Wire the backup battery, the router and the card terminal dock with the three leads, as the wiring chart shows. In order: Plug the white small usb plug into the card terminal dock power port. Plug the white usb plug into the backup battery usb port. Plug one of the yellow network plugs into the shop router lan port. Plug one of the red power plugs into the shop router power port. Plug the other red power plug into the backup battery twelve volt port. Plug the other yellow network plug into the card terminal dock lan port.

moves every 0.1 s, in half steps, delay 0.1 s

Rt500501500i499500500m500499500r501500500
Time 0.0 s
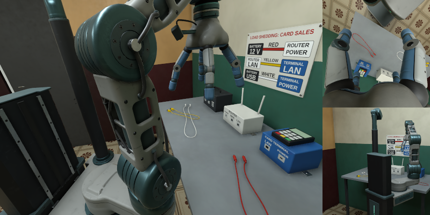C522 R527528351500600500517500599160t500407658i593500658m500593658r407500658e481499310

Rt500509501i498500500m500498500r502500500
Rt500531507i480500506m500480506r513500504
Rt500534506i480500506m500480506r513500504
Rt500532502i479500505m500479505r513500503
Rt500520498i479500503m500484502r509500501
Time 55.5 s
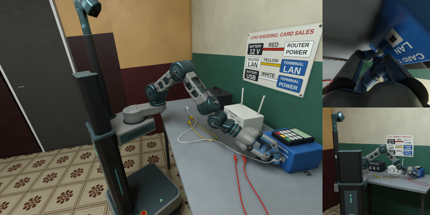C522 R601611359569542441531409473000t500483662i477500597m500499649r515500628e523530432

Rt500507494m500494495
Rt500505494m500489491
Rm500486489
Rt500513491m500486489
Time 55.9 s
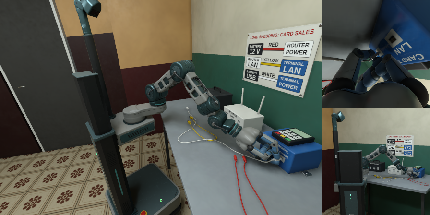C522 R601611359569541441531409473000t500481660i477500597m500499647r515500628e523530432

Rt500521487
Rt500528484
hold
R500502500500494500500
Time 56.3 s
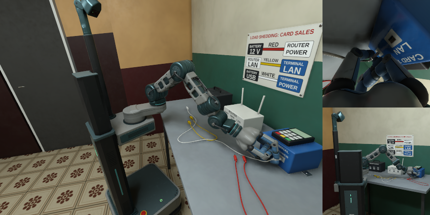C522 R602611359570541441531409473000t500481659i477500597m500499647r515500628e523530432

R502500498502484502500t500512498m500493497
R503498495503482504500t500517496m500490496
R506498499t500517496m500491497
R510498502500496500500t500523491m500490496
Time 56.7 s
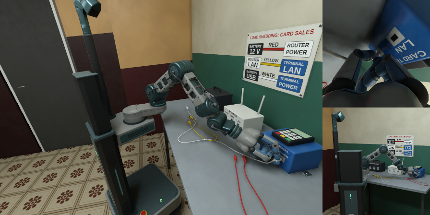C522 R601611359574543448535410474000t500482661i477500597m500499648r515500628e520530428

R514500502t500528485m500488493
R516500502t500527484m500486489
hold
Rt500506494m500493494
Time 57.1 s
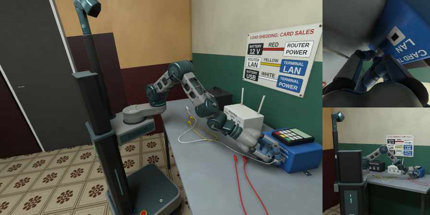C522 R602611359574544448535410475000t500483662i477500597m500500649r515500628e520530427

Rt500507494m500489491
Rt500509493m500485488
Rt500517489m500486489
Rt500524485
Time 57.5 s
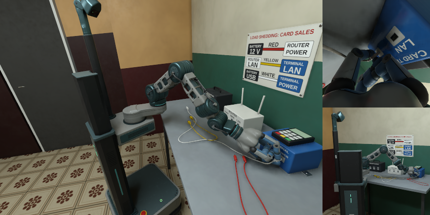C522 R602611358574543448535410475000t500480660i477500597m500498646r515500628e520530427

R509500507t500529484
R509500509
R510500511
R514500512
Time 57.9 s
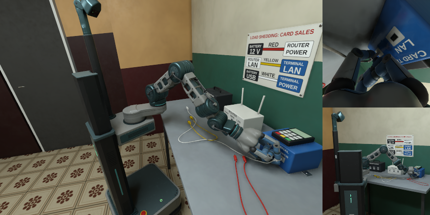C522 R602611359574543448535410475000t500482659i477500597m500499647r515500628e521530427

hold
hold
R518498510
hold
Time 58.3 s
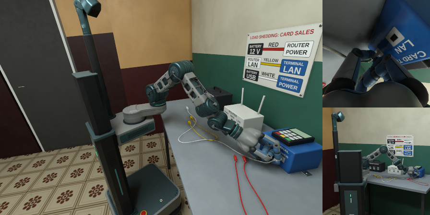C522 R602611359573543448535410475000t500482659i477500597m500499647r515500628e521530427

R520500511
R522500511
hold
hold
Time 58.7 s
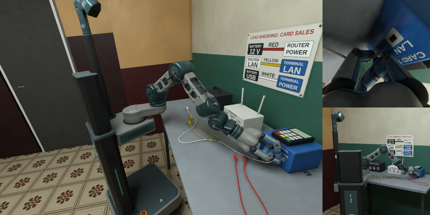C522 R603611359573543448535410475000t500482659i477500597m500499646r515500628e521530428

hold
R518498511
R520498513
hold
hold
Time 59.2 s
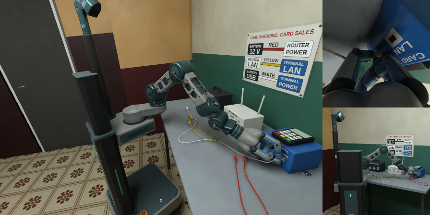C522 R603611359573544448535410475000t500482659i477500597m500499646r515500628e521530428

R513500508
R509500505
R502500502
R496500499
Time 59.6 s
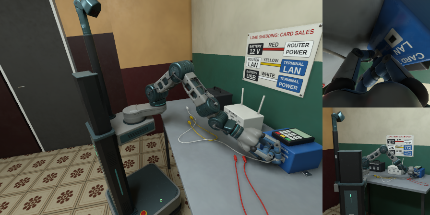C522 R603611359574543448535410475000t500482659i477500597m500499647r515500628e521530428

R496500499
R494500499
R493500497
hold
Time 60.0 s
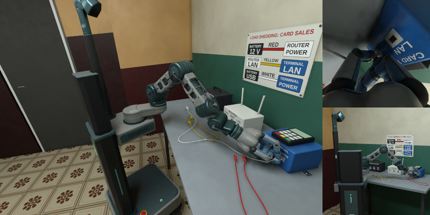C522 R603611359574543449535410475000t500483659i477500597m500500647r515500628e521530427

hold
Rt500486499m500514509
Rt500489497m500517509
Rt500489497
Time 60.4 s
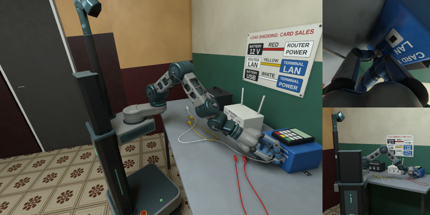C522 R602611359574543449535410475005t500479658i477500597m500503649r515500628e520530427

Rt500493499m500514507
R500500502t500501501m500502503
Rt500505502m500496501
Rm500492500
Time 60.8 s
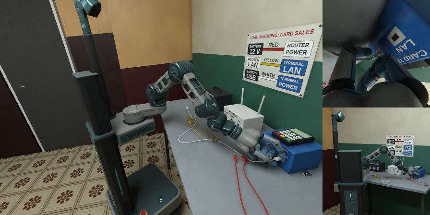C522 R601611359574543448535410475025t500472657i477500597m500516657r515500628e520530426

Rt500504501m500492500
Rt500502500m500494499
Rm500499500
Rm500503500
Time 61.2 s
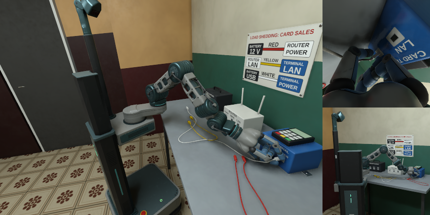C522 R602611359574543449535410475012t500477658i477500597m500508657r515500628e520530427

Rt500501500
hold
R499500504
R496500515
R490494530
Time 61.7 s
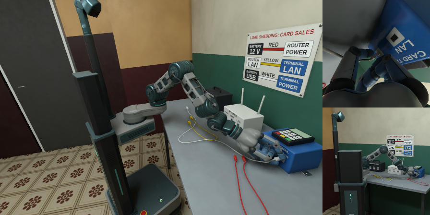C522 R602611359574543449535410475014t500478658i477500597m500511657r515500628e520530427

R484486543
R471470551
R457448551502498502500
R448442560505492509500
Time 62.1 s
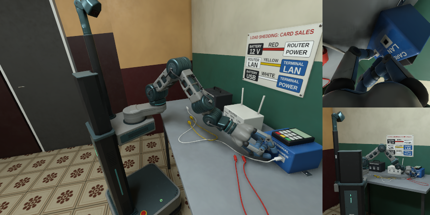C522 R598608367574543449535410475015t500478658i477500597m500511657r515500628e518525433

R449458580511484521500
R459480603516478528500
R463496617519474534500
R464504623521470535500
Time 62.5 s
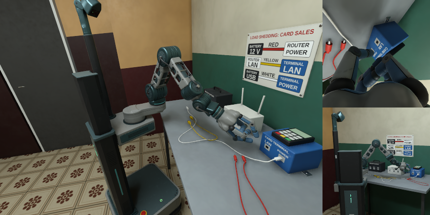C522 R588599384573555459548416473015t500478658i477500597m500511657r515500628e507511446

R464506623522470537500
R466506624522470537500
R466506626522470537500
R466506624522470537500
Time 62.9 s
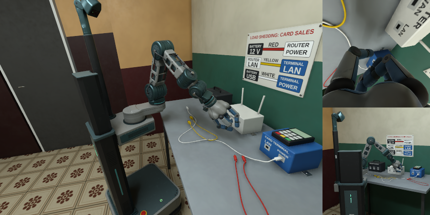C522 R580601410562576483572436475015t500478658i477500597m500511657r515500628e501504459

R466508624522470537500
R466508624522470537500
R466508624522470537500
R466508624522468537500
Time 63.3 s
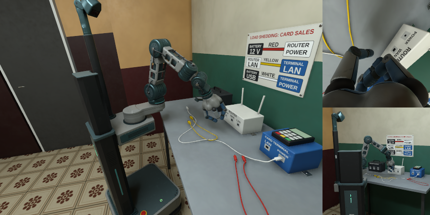C522 R572603437542591506590460484015t500478658i477500597m500511657r515500628e498502467

R468508624522470537500
R466508626522470537500
R466508626522470537500
R466508626522470537500
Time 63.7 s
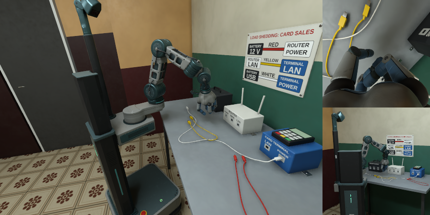C522 R564604464514596526599486500015t500478658i477500597m500511657r515500628e501502471

R468510626522470537500
R468510624524470537500
R466510626524470537500
R466512626522470537500
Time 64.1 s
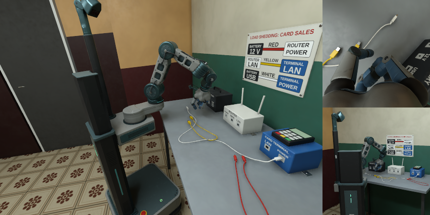C522 R557606487486592538598507518015t500478658i477500597m500511657r515500628e512507473

R466512628522470537500
R469512616521474533500
R473510593518478528500
R481506561513486518500
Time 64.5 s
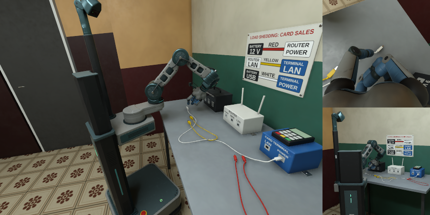C522 R548608516452576544585529543015t500478658i477500597m500511657r515500628e529519478

R492504527507494509500
hold
hold
R500500500
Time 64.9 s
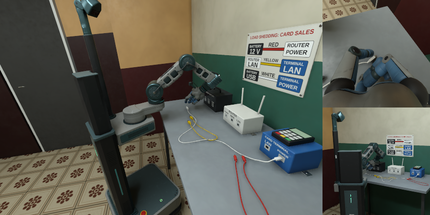C522 R546608524443569544580534550015t500478658i477500597m500511657r515500628e536526480

Rt500488500m500488493
hold
Rm500489493
Rm500494496
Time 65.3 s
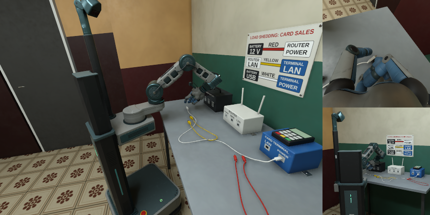C522 R546608524443569545580534550015t500469658i477500597m500504653r515500628e537526480

Rm500497497
hold
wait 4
R500514500
R500530500500502498500
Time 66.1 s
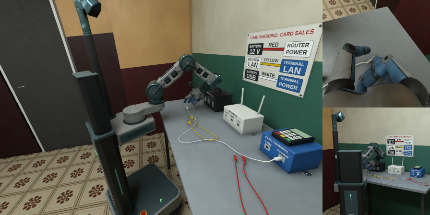C522 R546608524443569545580534550014t500466658i477500597m500499649r515500628e537526480

R502544502499506494500
R502550502499506492500
R500544500
R500532500499502496500
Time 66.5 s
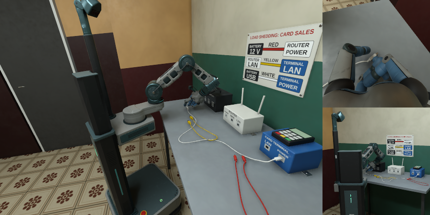C522 R546617525446571546582531548014t500466658i477500597m500499649r515500628e536527481

R502520500
R500510500
hold
hold
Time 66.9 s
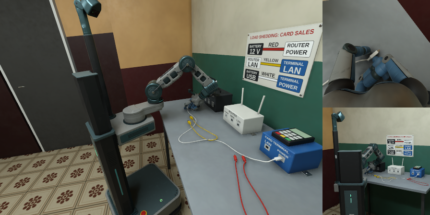C522 R546622525448571547583530547014t500466658i477500597m500499649r515500628e537528481

R500500500
hold
hold
Rt500515501
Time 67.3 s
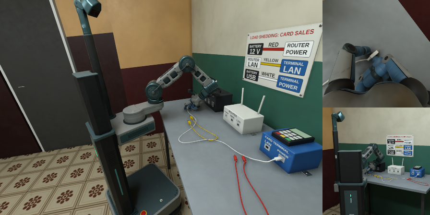C522 R546622525448571547583530547014t500466658i477500597m500499649r515500628e537528481

hold
Rt500516499
Rt500513497
Rt500518494m500497498
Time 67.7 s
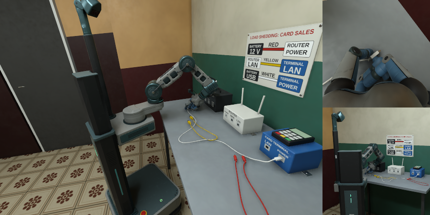C522 R546622525448571547583530547003t500477660i477500597m500500649r515500628e537528481

Rt500522491m500494497
Rt500525488m500491495
Rt500526485m500487492
Rt500526484m500486490
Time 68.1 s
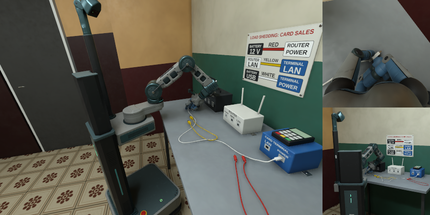C522 R546622524448571546583530547001t500482660i477500597m500502651r515500628e537528481

Rt500524485m500485489
Rt500523485m500485488
hold
Rt500522485
R502500502
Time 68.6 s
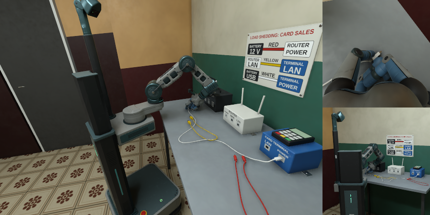C522 R546622525447571546583530547001t500483658i477500597m500502650r515500628e537528481

R502496502
R498488500
R492478499
R486472498
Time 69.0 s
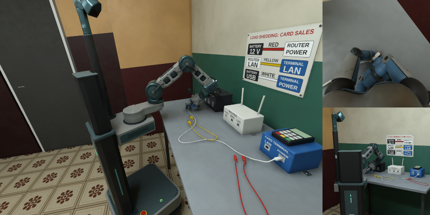C522 R546621525448572547583530547001t500483657i477500597m500503650r515500628e536527481

R481470497e475478506
R484476498
R490488499
hold
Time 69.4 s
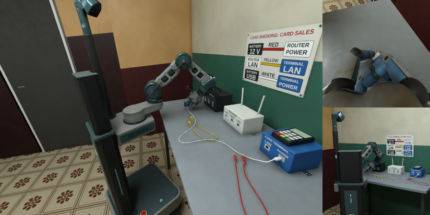C522 R543615524448572547583530547001t500483657i477500597m500503650r515500628e531523482

hold
hold
R500484500498500500500
R502470500498504498500
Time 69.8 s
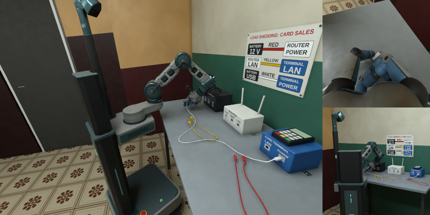C522 R542615524448572547583530547001t500483657i477500597m500503650r515500628e531522482

R505466495495510491500
R509472493489514483500
R513482492485518480500
R515492492484522476500
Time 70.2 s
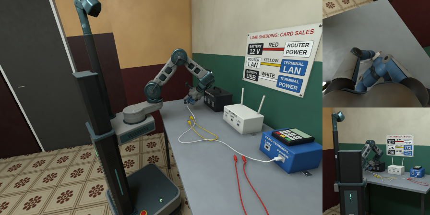C522 R544609523456577546588527540001t500483657i477500597m500503650r515500628e524516483

R514496488484524474500
R514494488482524474500
R515494490482524476500
R515496490482522474500
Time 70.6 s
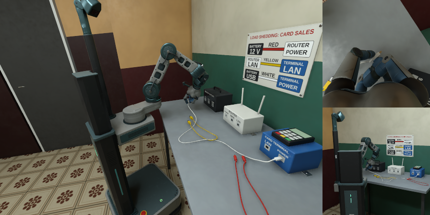C522 R547608521475586544596516524001t500483657i477500597m500503650r515500628e509507487

R515496490482522474500
R515496490482524474500
R515498490482524474500
R515498490482524474500
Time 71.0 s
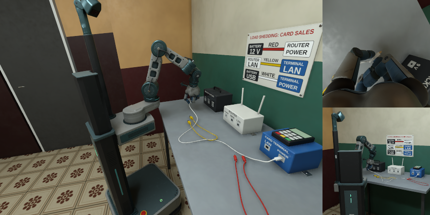C522 R551607519498594535600500507001t500483657i477500597m500503650r515500628e496502493

R513498492482522476500
R515500492482524476500
R515500490482524474500
R515500490482524474500
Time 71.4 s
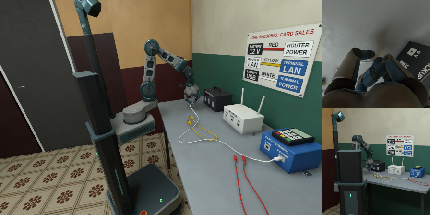C522 R555607516522595520597480489001t500483657i477500597m500503650r515500628e485500498

R515500492482524474500
R515500494482524474500
R515500494482522474500
R515502494482524474500
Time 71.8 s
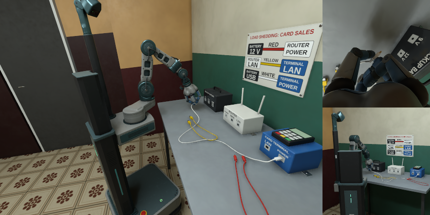C522 R559607513542591503589460477001t500483657i477500597m500503650r515500628e478500503

R515504492482524474500
R515504494482524474500
R517506493482524474500
R517508493484524474500
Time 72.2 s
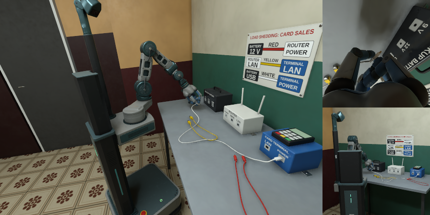C522 R563607511556581484575442469001t500483657i477500597m500503650r515500628e479502511

R517508493484524474500
R517508493482524474500
R518510495482524474500
R517512493482524474500
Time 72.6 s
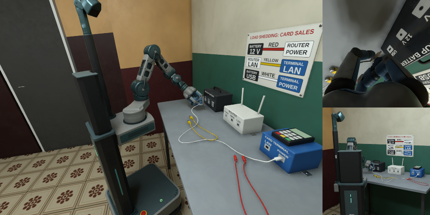C522 R567608508565567464557426465001t500483657i477500597m500503650r515500628e485508523

R517510493482522474500
R519510493484522474500
R524512496487520478500
R530514498489516483500
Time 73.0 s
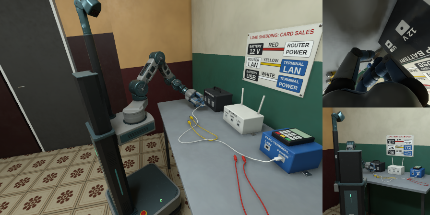C522 R571609506568549446537413467001t500483657i477500597m500503650r515500628e492521536

R534512499493510491500
R533508501
R521504503500500498500
hold
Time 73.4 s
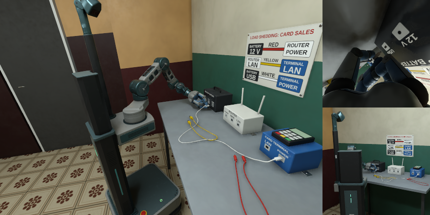C522 R577611506567541438528409470001t500483657i477500597m500503650r515500628e499531540

hold
hold
R504502501
R510502501500498498500
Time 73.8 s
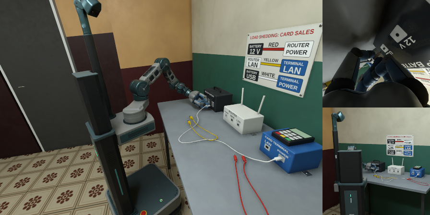C522 R578611506567541438527409470001t500483657i477500597m500503650r515500628e499531541

R514502502
R514502502500500498500
R510500501
R508500501
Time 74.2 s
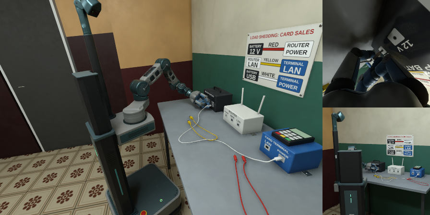C522 R581612506568540439526408470001t500483657i477500597m500503650r515500628e501533541

R506498501
R506500501
hold
hold
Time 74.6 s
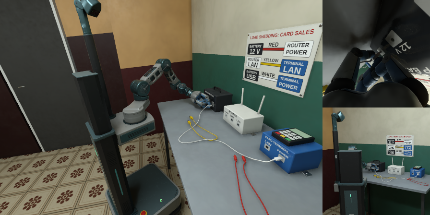C522 R582611507568539438526408470001t500483657i477500597m500503650r515500628e502533541

hold
R500500498
R496500499
R496502499
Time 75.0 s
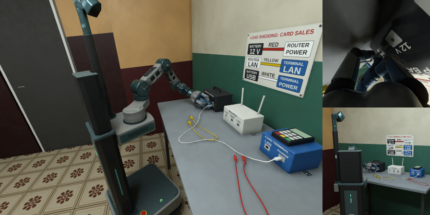C522 R582611506568539439526408470001t500483657i477500597m500503650r515500628e502533540

R498502498
R502500498
R506498499
R508498501
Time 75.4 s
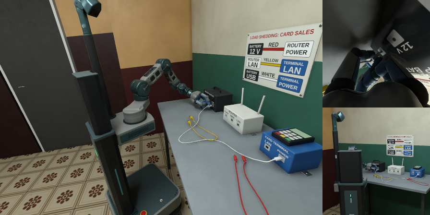C522 R582612506568540439526408470001t500483657i477500597m500503650r515500628e501533540

R506502501
hold
hold
Rt500504501m500492497
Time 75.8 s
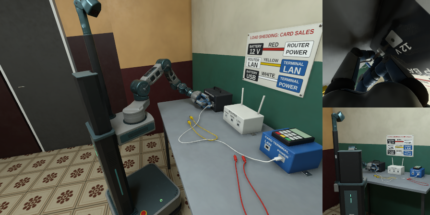C522 R582611506568539438526408470001t500483657i477500597m500503650r515500628e502533540

Rt500507501m500489496
Rt500511500
R504500499t500517495m500488494
Rt500522490m500485490
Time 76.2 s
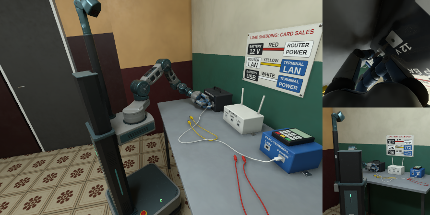C522 R582612506568540438526408470001t500481662i477500597m500501651r515500628e502533540

Rt500521488m500484488
hold
hold
hold
hold
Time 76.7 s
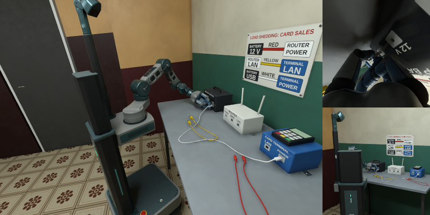C522 R582611506568540438526408470000t500482661i477500597m500501651r515500628e502533540

R506500499
R510500501
R512500500
R514500500
R514500502t500505496m500494495
R516502502t500509492m500490492
